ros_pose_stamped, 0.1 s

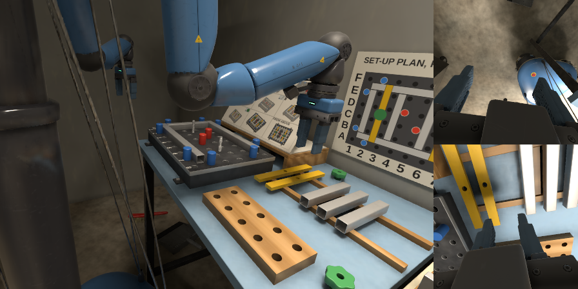R 353 -400 145, 1 1 -100, -41 -91 -1, 37. L 433 464 132, 0 0 -100, 0 -100 0, 94. Base. Camera -244 -519 331, 78 52 -34, 58 -81 9
right_pose: {position: {x: 0.3530, y: -0.4002, z: 0.1454}, orientation: {x: -0.978, y: 0.207, z: -0.002, w: 0.004}}
right_gripper: {position: 0.0367}
left_pose: {position: {x: 0.4332, y: 0.4642, z: 0.1316}, orientation: {x: 1.000, y: 0.000, z: 0.000, w: 0.000}}
left_gripper: {position: 0.0940}
base: {forward: 0.0000, left: 0.0000, turn_left: 0.000}

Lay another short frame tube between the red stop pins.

right_pose: {position: {x: 0.3384, y: -0.4419, z: 0.1361}, orientation: {x: -0.978, y: 0.208, z: 0.000, w: -0.001}}
base: {forward: 0.0000, left: -0.0001, turn_left: 0.000}
